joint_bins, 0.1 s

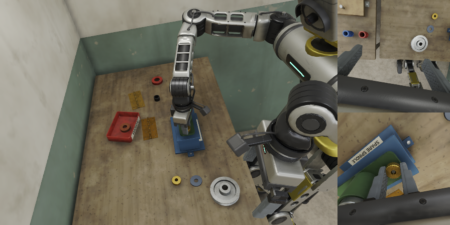R joints 98 28 -108 98 -85 77 -83, 440 -100 893, -1 -3 -100, 49 87 -3, 24. L joints -12 119 40 109 -60 88 -160, 387 310 1168, 27 -7 -96, -26 -96 0, 110. Torso joints 391. Base. Camera 542 541 1648, -5 -70 -71, -97 21 -14

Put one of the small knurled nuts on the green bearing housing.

130 128 126 128 130 126 171 0 128 128 128 127 128 128 127 255 127 128 128 128
